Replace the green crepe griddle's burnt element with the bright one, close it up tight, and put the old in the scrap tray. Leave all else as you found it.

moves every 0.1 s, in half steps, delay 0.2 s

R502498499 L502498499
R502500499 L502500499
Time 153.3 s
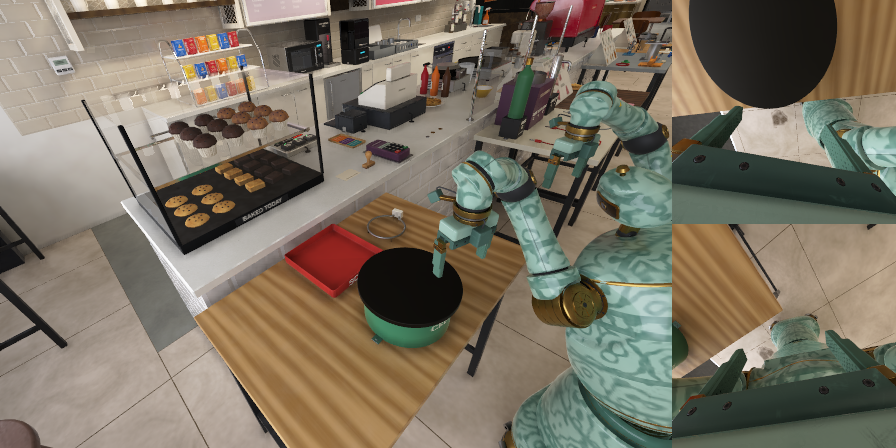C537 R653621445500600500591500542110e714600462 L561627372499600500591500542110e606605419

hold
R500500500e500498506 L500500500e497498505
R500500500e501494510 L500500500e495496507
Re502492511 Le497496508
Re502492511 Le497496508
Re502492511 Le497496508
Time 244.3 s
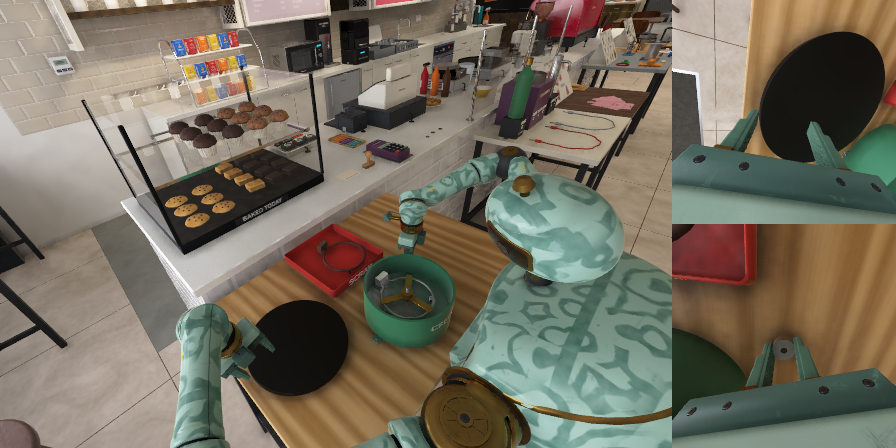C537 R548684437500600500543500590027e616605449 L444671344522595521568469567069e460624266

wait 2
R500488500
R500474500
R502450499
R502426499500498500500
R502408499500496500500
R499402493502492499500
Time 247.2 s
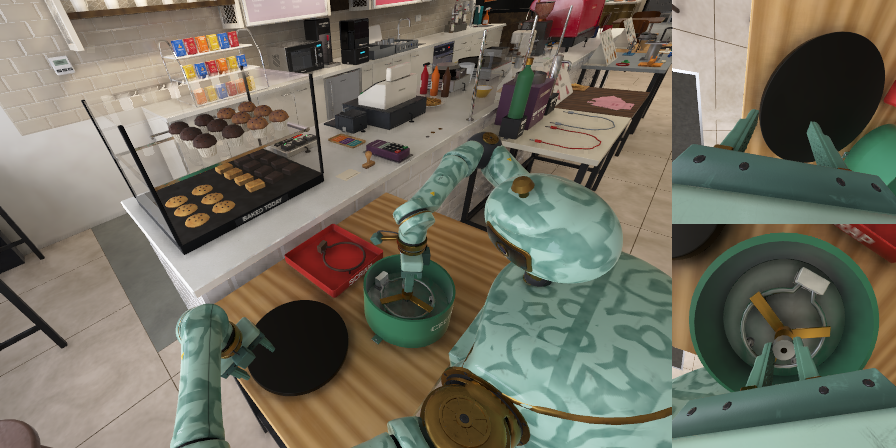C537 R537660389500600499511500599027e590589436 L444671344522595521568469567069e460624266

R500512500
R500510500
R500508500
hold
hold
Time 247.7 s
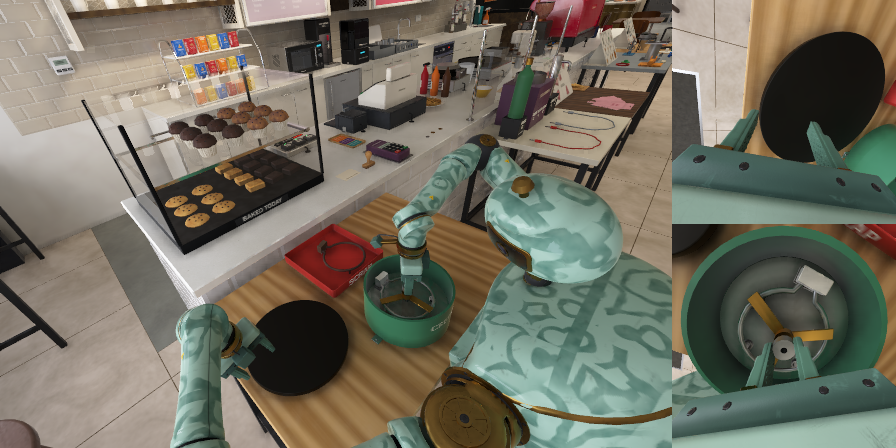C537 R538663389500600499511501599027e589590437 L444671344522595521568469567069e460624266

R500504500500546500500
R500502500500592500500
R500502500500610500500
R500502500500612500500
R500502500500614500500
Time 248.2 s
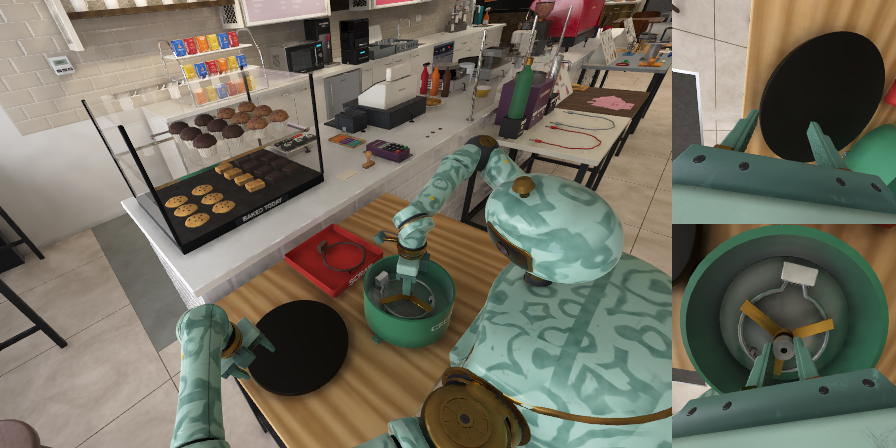C537 R538663389500600500543500590027e589591437 L444671344522595521568469567069e460624266

R500502500500614500500e498504501
R500502500500612500500
R500502500500612500500
R500502500500612500500
R500502500500612500500
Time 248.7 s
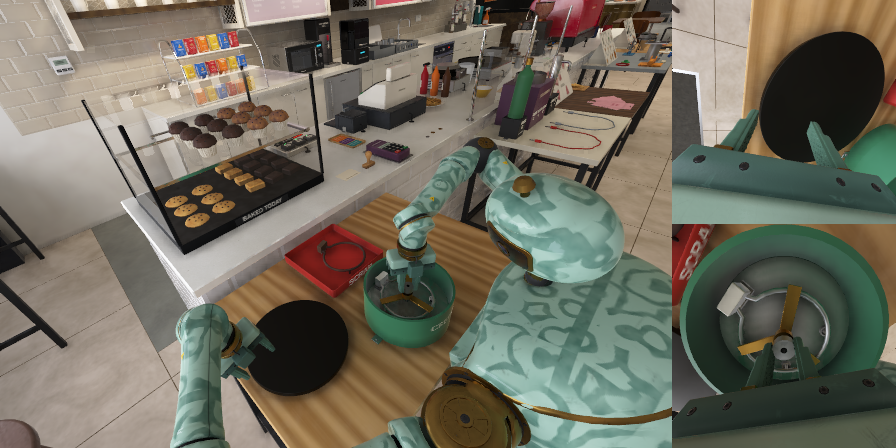C537 R537663389500600500599500517027e588593438 L444671344522595522568469567069e460624266

R500502500498614501500
R500502500498614501500
R500502500500612500500
R500502500500612500500
R500500500498612501500
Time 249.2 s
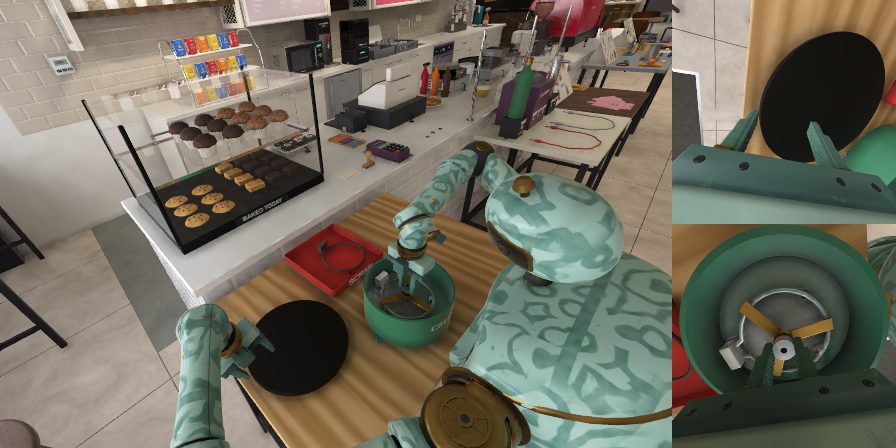C537 R537663389500600500563500422027e588596439 L444671344522595521568469567069e460624266

R500500500498614501500
R500500500498614501500
R500500500498612501500
R500500500498610501500
R500500500498610501500
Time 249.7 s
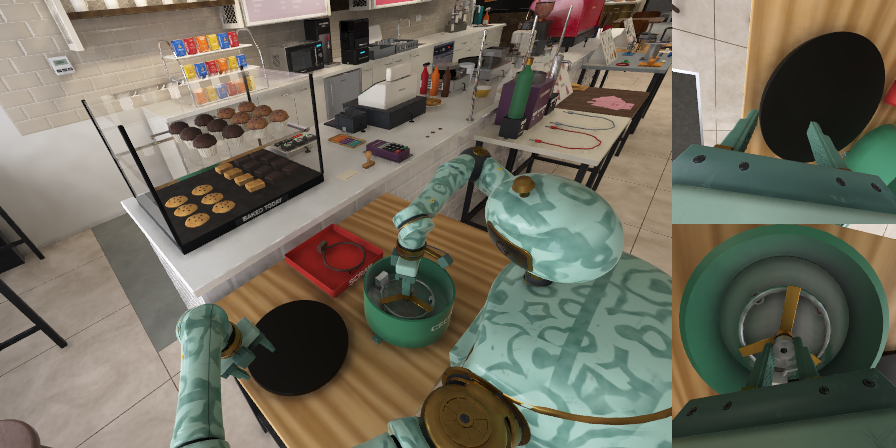C537 R537663389500600500463501407027e587600440 L444671344522595521568469567069e460624266

R500500500498612501500
R500500500498612501500
R500500500500612500500
R500500500500612500500
R500500500500610503500
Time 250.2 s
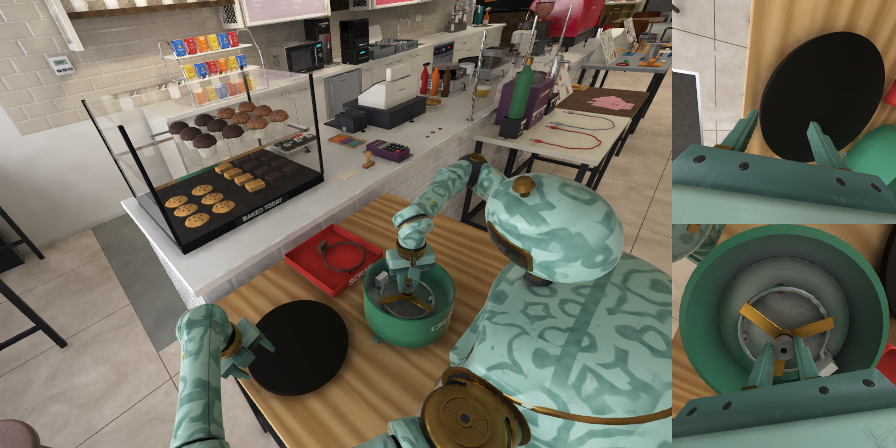C537 R537663389501600500401501487027e587606441 L444671344522595522568469567069e460624266

R500500500501602502500
R500498500500564500500
R500498500498524501500
hold
hold
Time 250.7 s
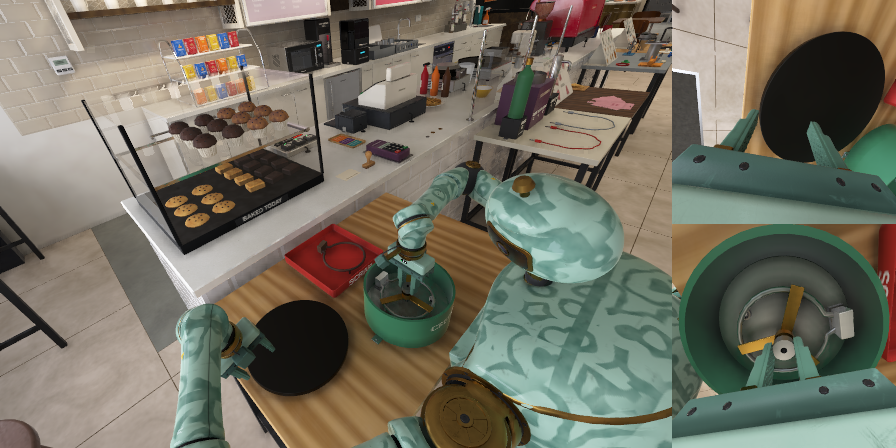C537 R538663389501600500436501577027e586612442 L444671344522595521568469567069e460624266

R500500500500498500512
hold
R500498500500492500500
R502498499500454500500
R502500499500412500500
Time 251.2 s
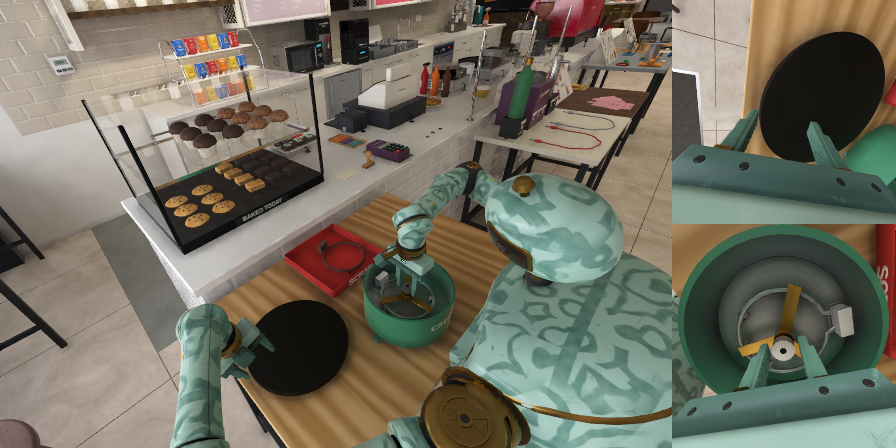C537 R537664389501600500437500578039e586612442 L444671344522595521568469567069e460624266

R502500499500394500500
R502498499498392501500
R502498499498392501500
R500498500501392502500
R500500500501392502500
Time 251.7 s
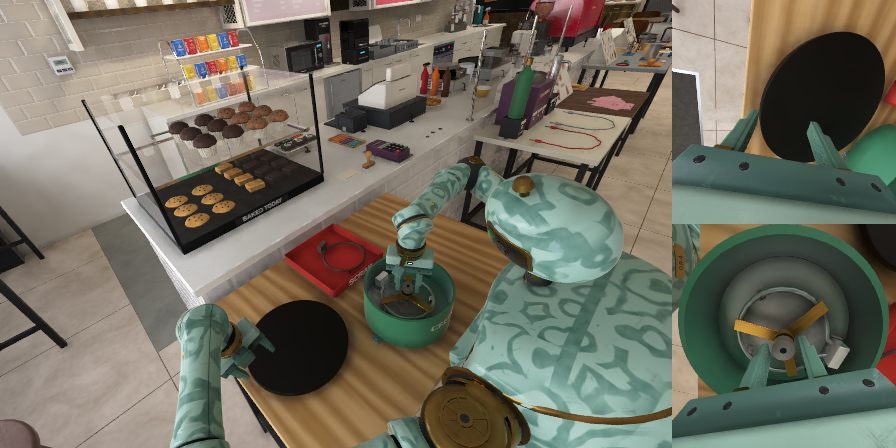C537 R537664389501600500401501514039e586607441 L444671344522595521568469567069e460624266

R500500500500390500500
R503500500500390500500
R502498499501392502500
R502498499500392500500
R500498500500392500500
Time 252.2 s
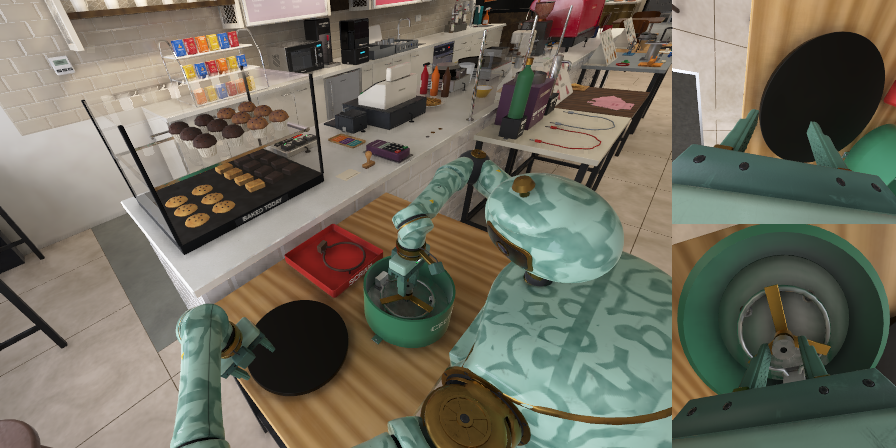C537 R537664389500600500438500422039e587602440 L444671344522595521568469567069e460624266

R500500500500392500500
R500498500501392502500
R502498499500392500500
R502498499500390500500
R500500500500390500500
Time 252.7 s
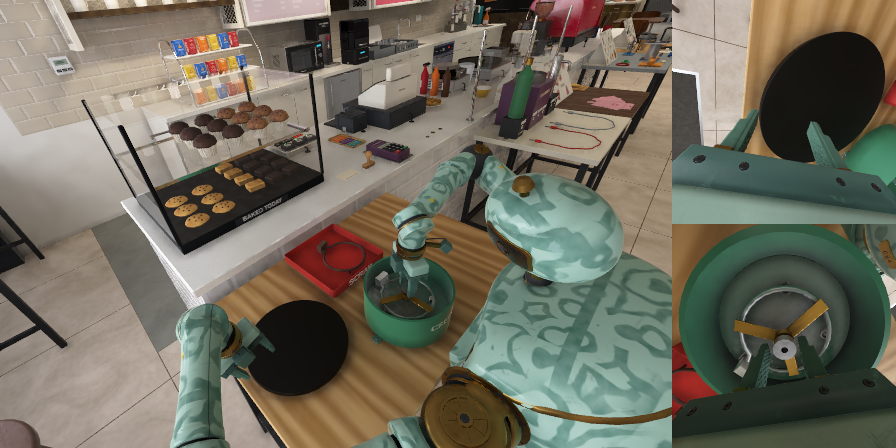C537 R537664389500600500535500406039e588597439 L444671344522595521568469567069e460624266

R502500499500392500500
R502498499500392500500
R502498499500392500500
R500500500500392500500
R500500500500392500500
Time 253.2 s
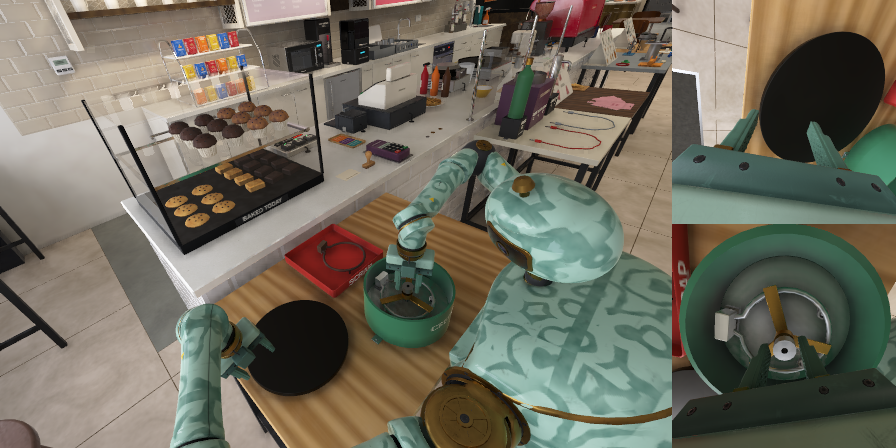C537 R537663389500600500598500482039e588594438 L444671344522595521568469567069e460624266

R502498499500390500500e503484495
R502498499500390500500
R503500500500392500500
R500498500500398500500
R500498500501424502500
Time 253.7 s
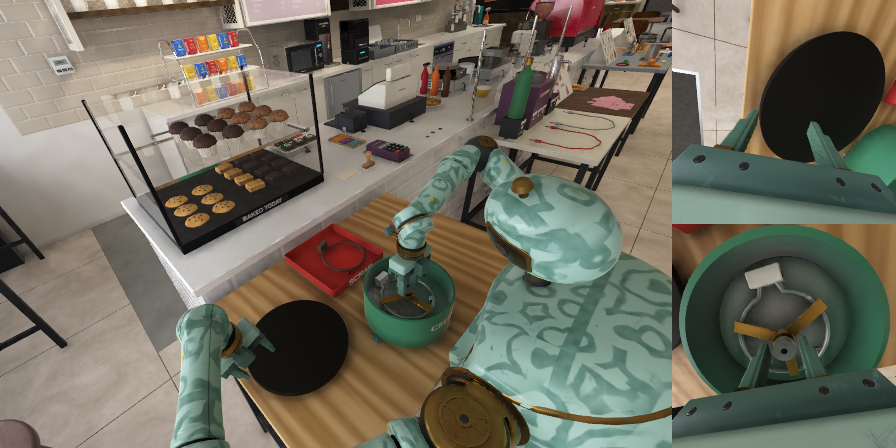C537 R537664389500600500566500575039e588591437 L444671344522595521568469567069e460624266

R502500499501454502461
R502500499502480499500
hold
R500500500500500500500
R500500500500508500500
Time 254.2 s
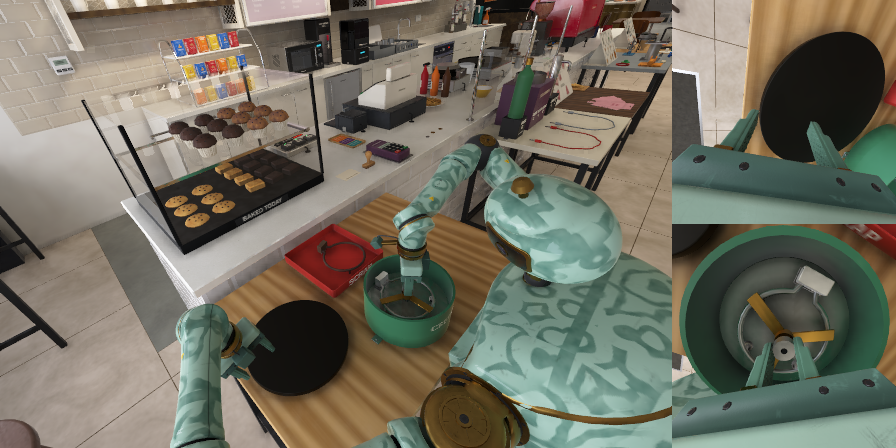C537 R537664389500600500511500599027e588590436 L444671344522595521568469567069e460624266

R500500500500548500500
R500500500500590500500
R500500500500608500500
R500500500500612500500
R500500500500614500500
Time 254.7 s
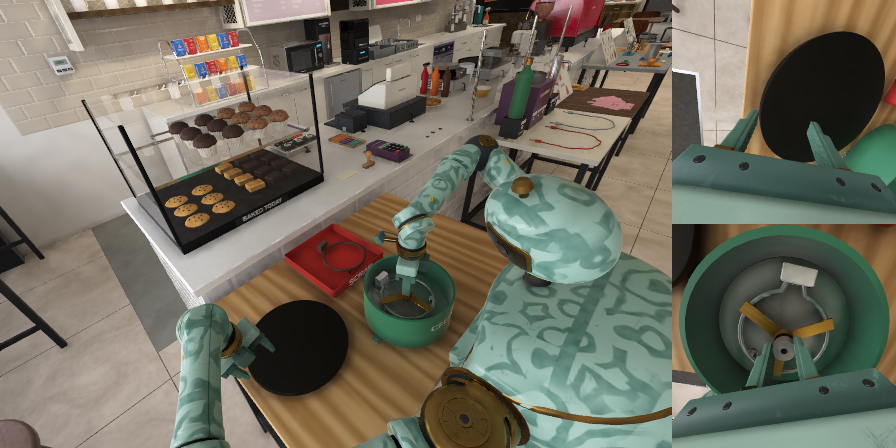C537 R537664389500600500545500589027e588591437 L444671344522595521568469567069e460624266

R500500500500614500500
R500500500498612501500
R500500500498612501500
R500500500500612500500
R500500500500612500500
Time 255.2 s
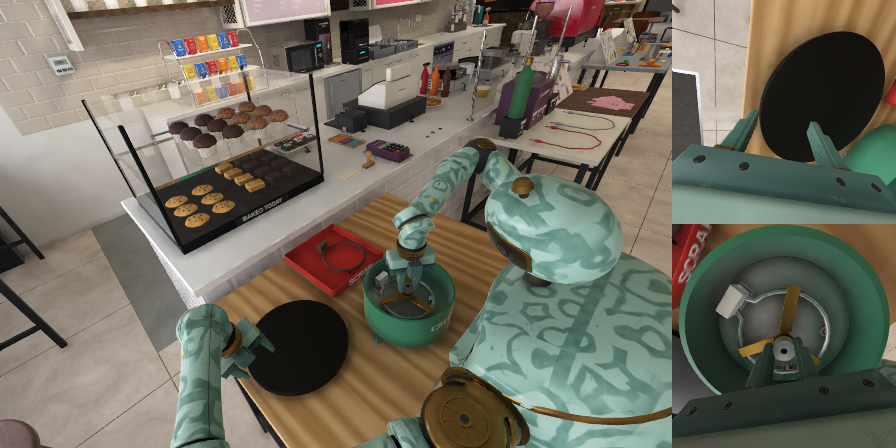C537 R537664389500600500600500504027e588594438 L444671344522595521568469567069e460624266

R500500500498614501500e501504502
R500500500500614500500
R500500500500612500500
R500500500500612500500
R498498501500614500500
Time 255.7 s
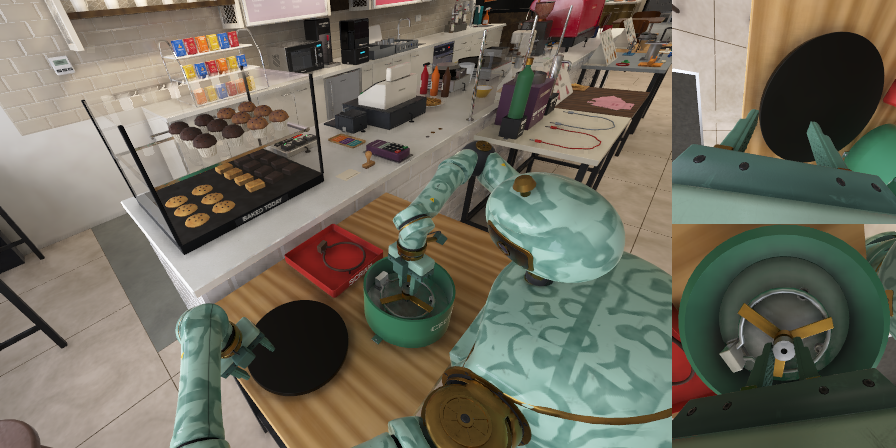C537 R538664389500600500551500414027e588596439 L444671344522595522568469567069e460624266

R498498501500614500500
R498498501500612500500
R498498501500612500500
R498498501500614500500
R498498501500614500500
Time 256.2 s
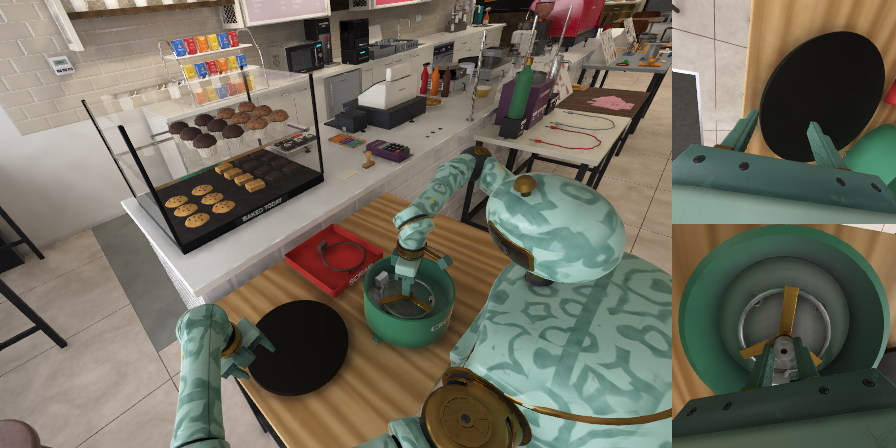C537 R538664389500600500459500409027e587600440 L444671344522595522568469567069e460624266

R498498501500612500500
R498498501500604500500
R500498503500566500500
R500498503500524500500
hold
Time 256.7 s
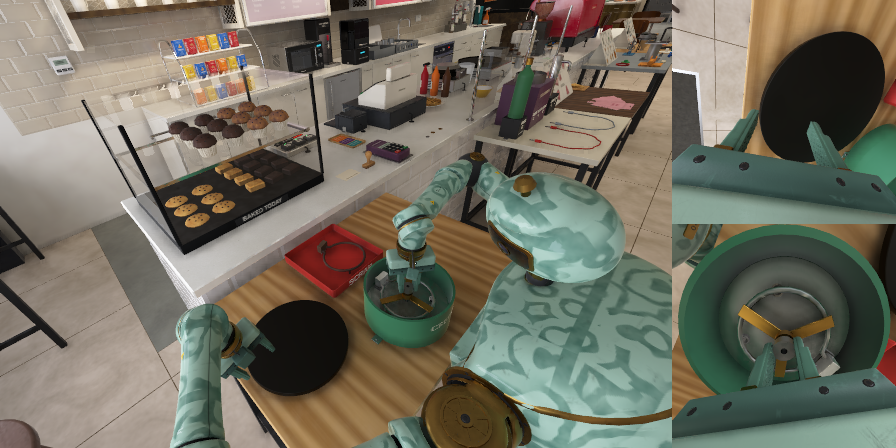C537 R537664388501600500400501500027e587605441 L444671344522595522568469567069e460624266

hold
R500498503500500500512
hold
R500498500500498500500
hold
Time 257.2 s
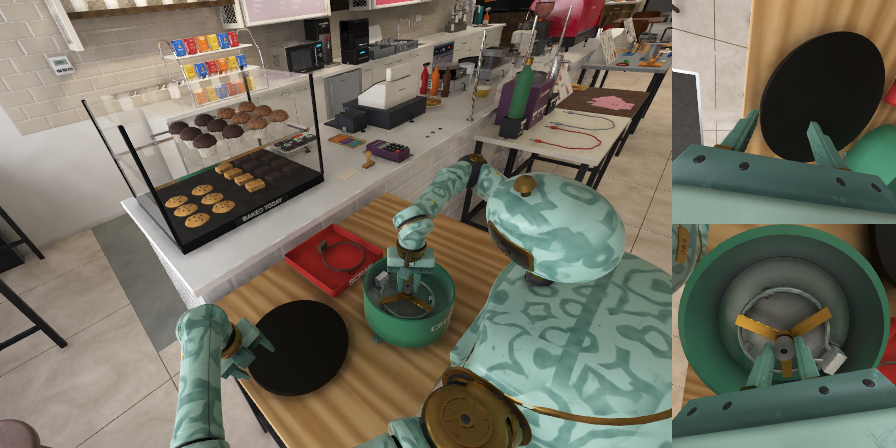C537 R537664388500600500401500511028e587606441 L444671344522595522568469567069e460624266

R503500497500492500500
R502500499500454500500
R502500499500412500500
R502498499500394500500
R502498499500390500500
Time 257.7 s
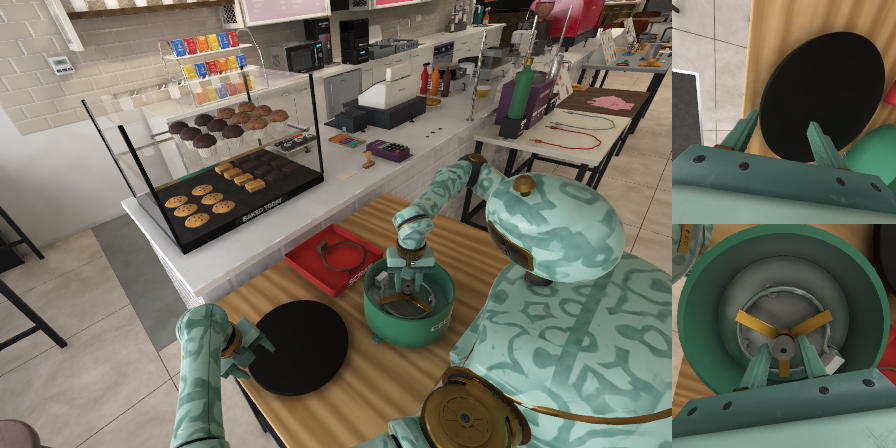C537 R537664389500600500400500496039e587605441 L444671344522595521568469567069e460624266

R501498502501390502500
R500500500501390502500
R500500500500390500500
R502498499500390500500
R502498499500390500500
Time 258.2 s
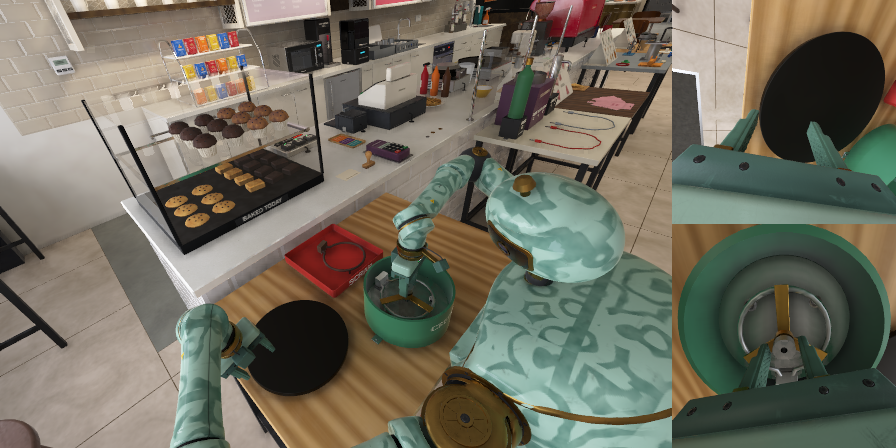C537 R537664389500600501452500412039e587600440 L444671344522595521568469567069e460624266

R503500500500390500500
R500500500500390500500
R500498500500392500500
R502498499500392500500
R502498499500390500500
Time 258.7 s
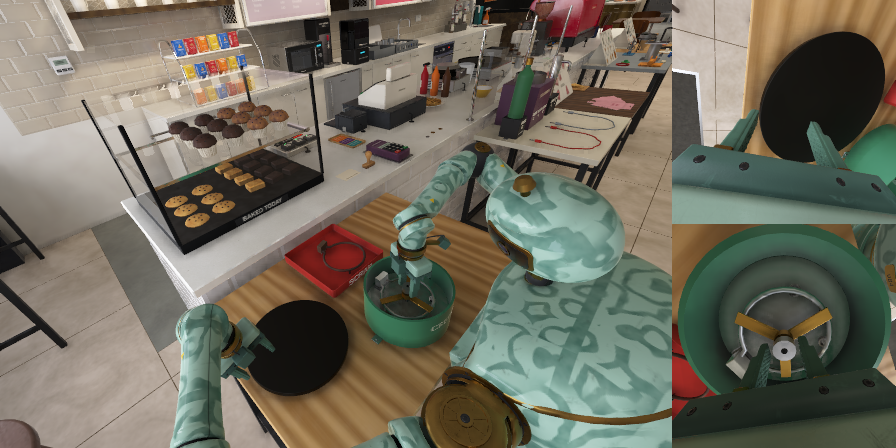C537 R537664389500600500552500414039e588596439 L444671344522595521568469567069e460624266

R500498500500390500500
R500500500500390500500
R502500499500390500500
R502498499500390500500
R502498499500390500500
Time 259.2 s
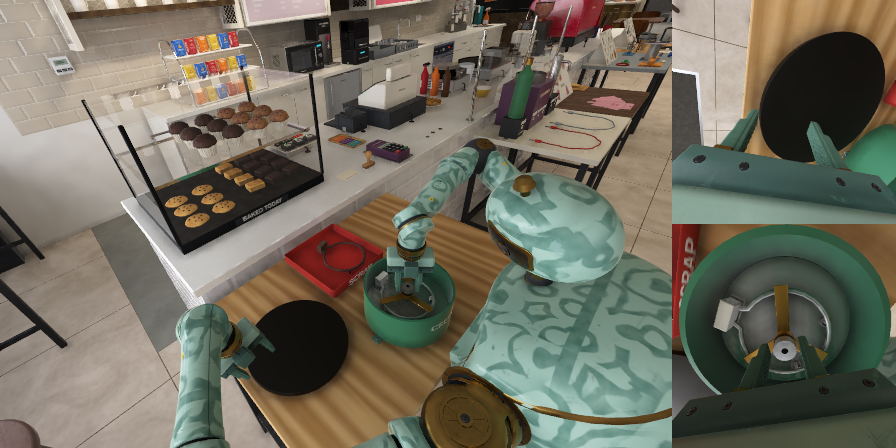C537 R537664389500600500600500501039e588593438 L444671344522595521568469567069e460624266

R502500499500390500500
R500500500500390500500
R500498500500396500500
R502498499501424502500
R502498499501454502461
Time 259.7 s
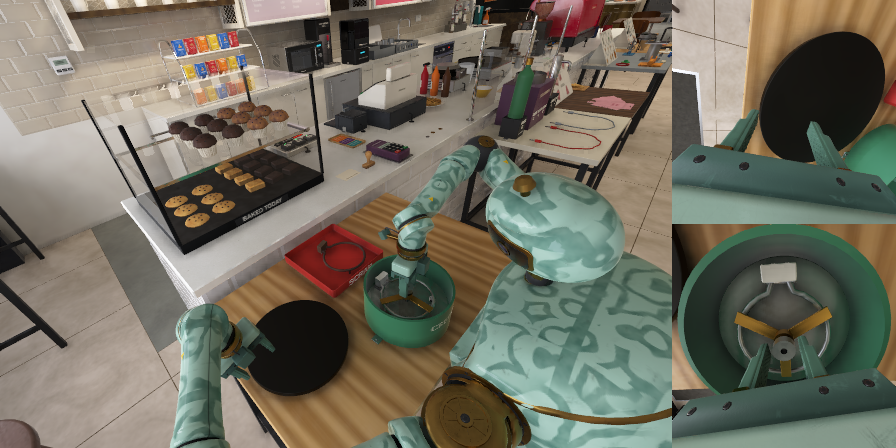C537 R537664389500600499558500582039e588591437 L444671344522595521568469567069e460624266

R500500500500480500500
R500500500
R500500500500500500500
R500500500500508500500
R500500500500548500500
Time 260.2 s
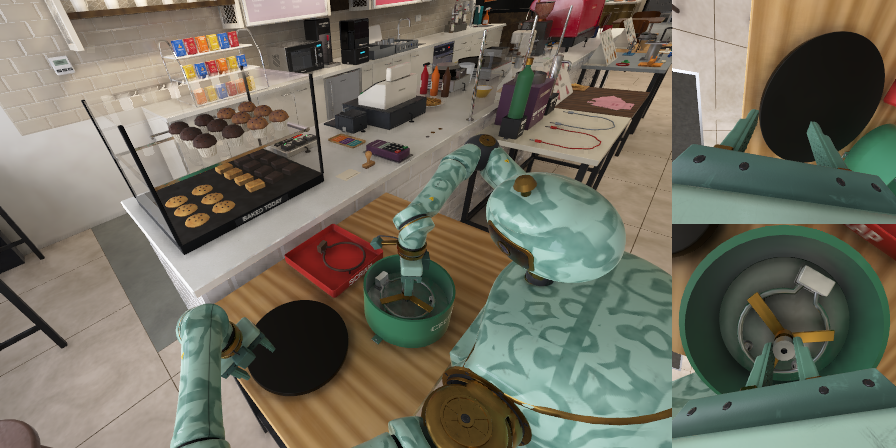C537 R537664389500600500511500599027e589590436 L444671344522595522568469567069e460624266

R500500500500590500500
R500500500500610500500
R500500500500612500500e497504500
R500500500499612498500
R500500500500612500500
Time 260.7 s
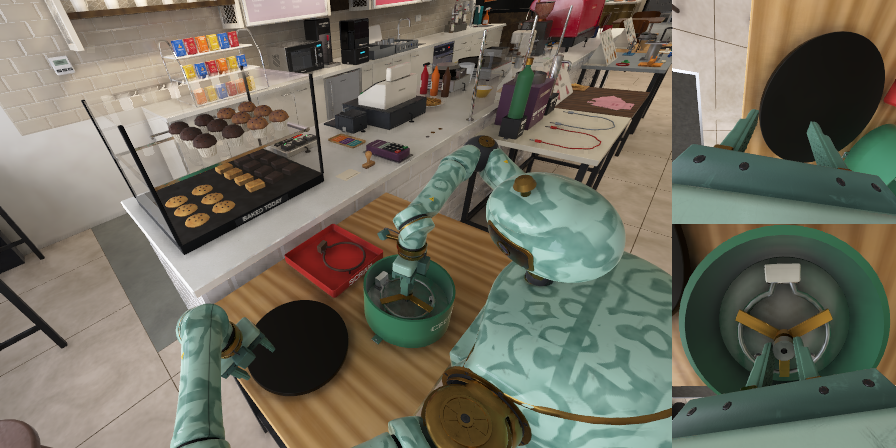C537 R537664389500600500563500578027e588592437 L444671344522595521568469567069e460624266

R500500500500614500500
R500500500498614501500
R500500500498612501500
R500500500498612501500
R500500500498612501500
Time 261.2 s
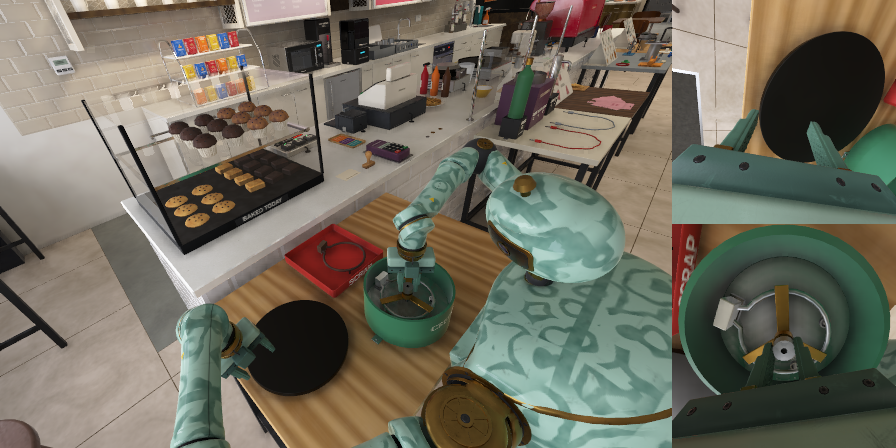C537 R538664389500600500598500482027e588594438 L444671344522595521568469567069e460624266

R500500500498612501500
R500500500498614501500
R500500500500614500500
R498500501500612500500e500506503
R498500501500612500500
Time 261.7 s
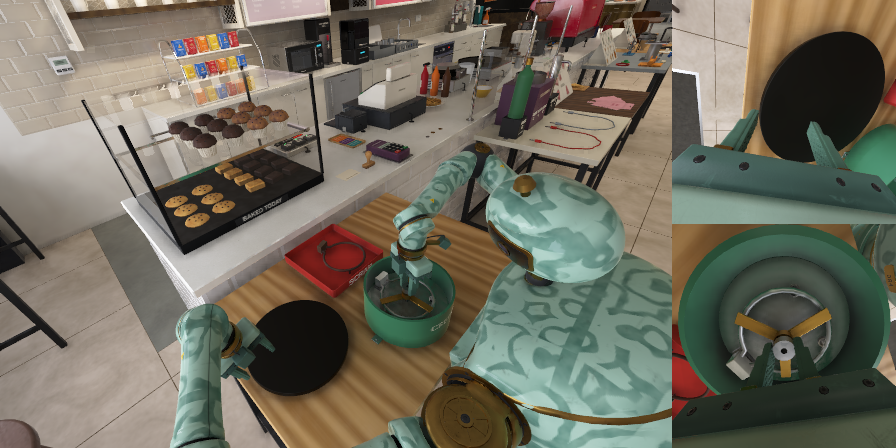C537 R538664389500600500542500409027e588597439 L444671344522595522568469567069e460624266

R498500501500614500500
R498500501500614500500
R498500501500614500500
R498500501500612500500
R498500501500612500500
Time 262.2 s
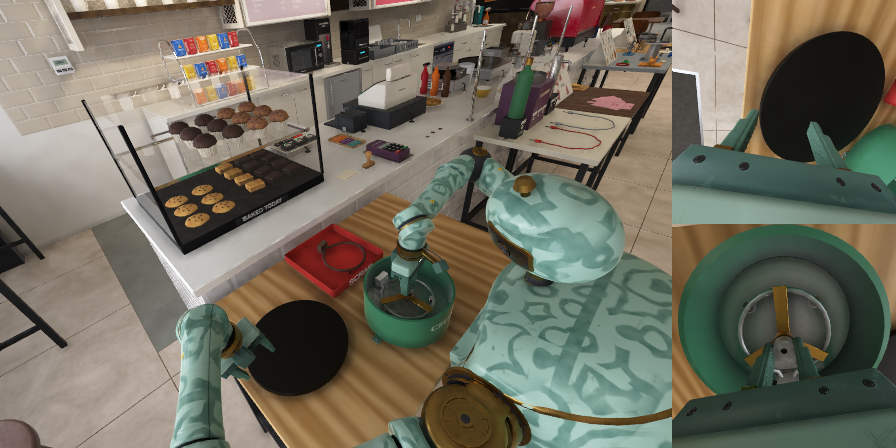C537 R538664389501600500432501426027e587601440 L444671344522595522568469567069e460624266

R500500503500606500500
R500500503500566500500
hold
R500500503500504500500
hold
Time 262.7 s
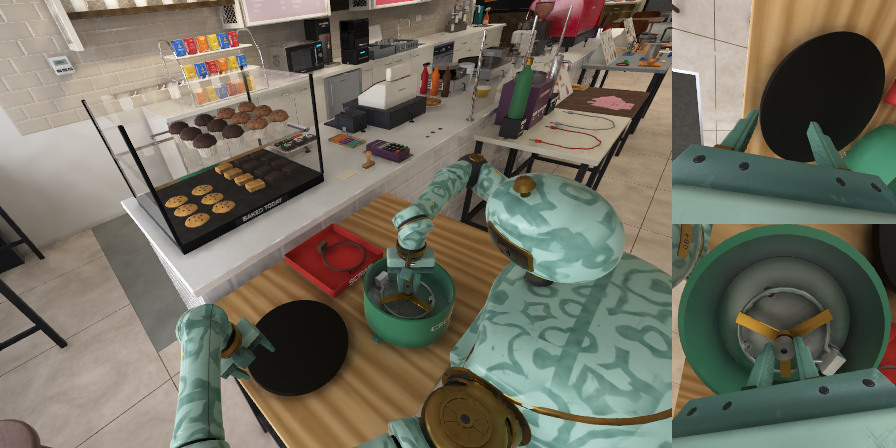C537 R537664388501600500400501507027e587606441 L444671344522595522568469567069e460624266

hold
R500500503500498500512
hold
hold
R502498499
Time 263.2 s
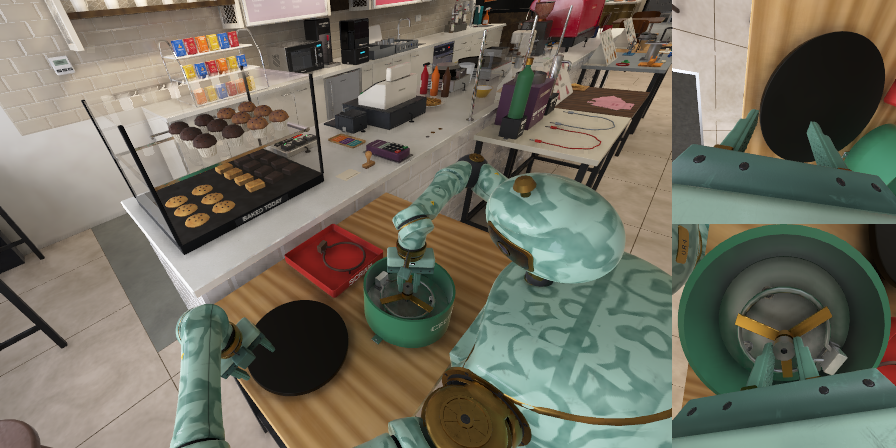C537 R537664388500600500401500511029e587606441 L444671344522595522568469567069e460624266

R503498497500492500500
R502500499501454502500
R500500500501412502500
R502498499500394500500
R502498499500390500500
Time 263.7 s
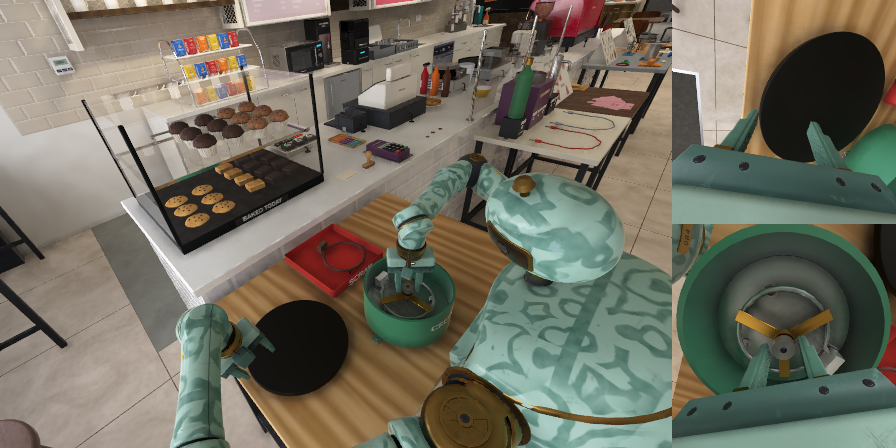C537 R537664389500600500400500496039e587605441 L444671344522595521568469567069e460624266

R500498500500390500500
R502500499500390500500
R502500499500390500500
R502498499500390500500
R500498500501390502500
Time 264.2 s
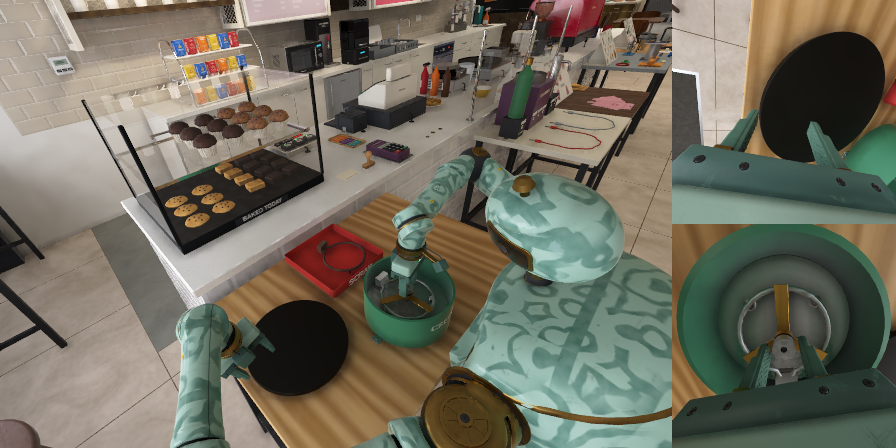C537 R537664389500600500452500412039e587600440 L444671344522595521568469567069e460624266

R500500500500392500500
R502498499500390500500
R500498500500390500500
R502500499500390500500
R502500499500390500500
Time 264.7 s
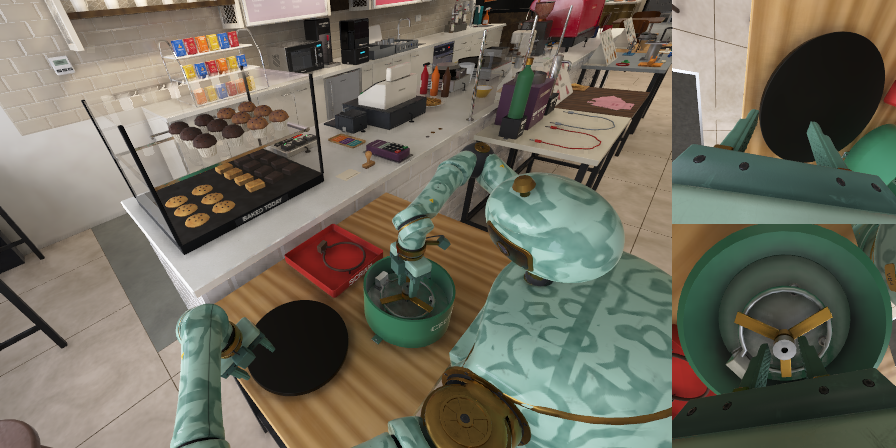C537 R537664389500600500552500414039e588596439 L444671344522595521568469567069e460624266

R502498499500390500500
R500498500500392500500
R500498500500392500500
R500500500500390500500
R502500499500390500500
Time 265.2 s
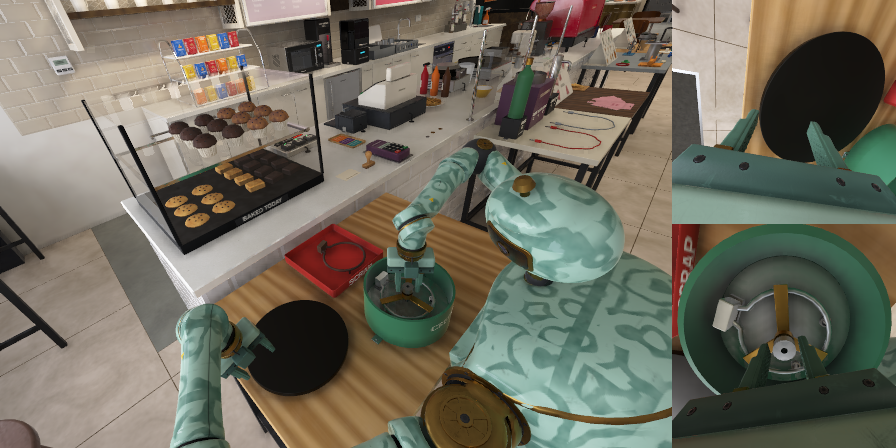C537 R537664389500600500600500501039e588593438 L444671344522595521568469567069e460624266

R502498499500390500500
R502498499500390500500
R502500499500396500500
R502500499500422500500
R501498502500454500461
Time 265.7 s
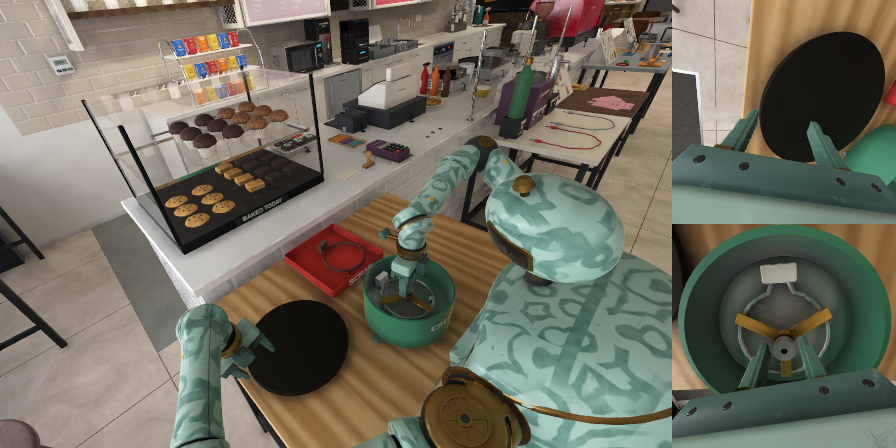C537 R537664389500600500558500581039e588591437 L444671344522595521568469567069e460624266

R501498502501480502500
hold
hold
R500500500500508500500
R500500500500546500500
